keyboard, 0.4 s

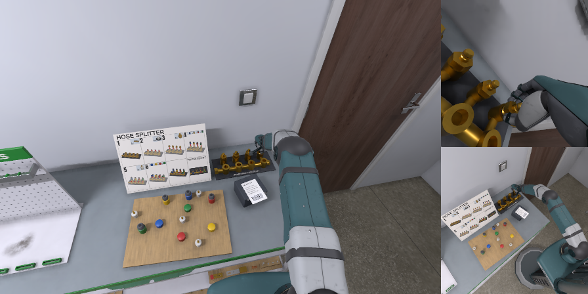R 218 852 787, 19 98 12, -17 -9 98, 22, tips 16 30 124, 25 66 125, 7 68 125. Base. Camera 928, 0 73 69, 100 0 0

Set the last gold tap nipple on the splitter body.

> f6 x16 thumb -3 -19 13 index 1 9 3 middle 0 10 5
